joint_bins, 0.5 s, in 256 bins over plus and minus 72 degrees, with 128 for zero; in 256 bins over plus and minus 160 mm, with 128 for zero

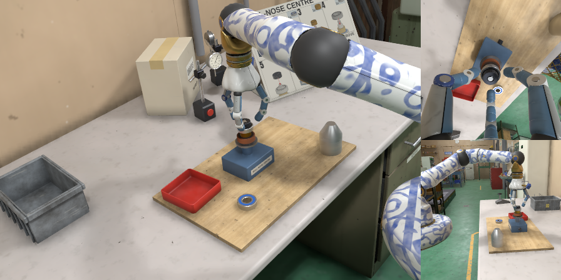R joints -26 61 -77 80 60 84 154, 583 -118 160, 1 1 -100, -92 39 0, 51, tips 0 -33 147, 30 17 147, -29 17 147. Torso joints 475. Base. Camera 190 803 736, 40 -75 -53, -91 -40 -12

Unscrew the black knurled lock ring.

128 128 129 129 128 127 128 60 128 127 128 129 128 128 127 128 128 128 128 128 128
